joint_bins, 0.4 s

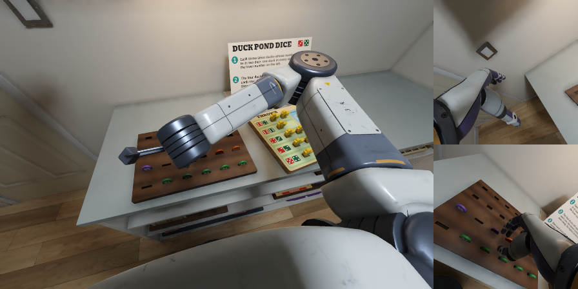R joints 96 17 -91 131 60 -100 110, 393 12 900, 0 0 -100, 100 3 0, 29, tips 15 25 124, 24 68 126, 6 69 126, -10 40 66, -21 39 59. L joints 119 49 -75 67 82 -97 17, 607 380 1218, 0 0 -100, -100 0 0, 96, tips 15 12 123, 21 -106 124, 4 -106 125, -13 -107 122, -28 -104 102. Torso joints 577. Base. Head -15 51. Camera 124 -19 1283, 61 -16 -78, -25 -97 0

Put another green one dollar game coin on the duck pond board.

125 79 116 99 126 124 153 78 128 128 128 128 128 128 128 128 128 128 128 128 128 128 128 128 128 128 128 128 128 128 255 128 128 128 128 128 128 128 128 128 128 128 128 128 128 128 128 128 128 128 128 128
